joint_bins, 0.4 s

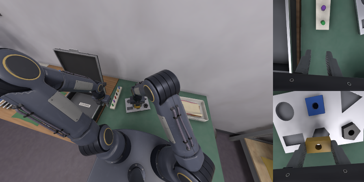R joints -55 65 -21 94 8 37 18, 389 98 868, 0 0 -100, 31 -95 0, 51. L joints 22 11 -1 131 -33 35 4, 298 326 947, 0 0 -100, -1 -100 0, 30. Torso joints 572. Base. Head 14 54. Camera 43 20 1576, 57 14 -81, 24 -97 0

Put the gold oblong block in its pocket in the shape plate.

115 144 136 106 127 137 135 96 128 128 128 128 128 128 128 71 128 128 128 128 128 128
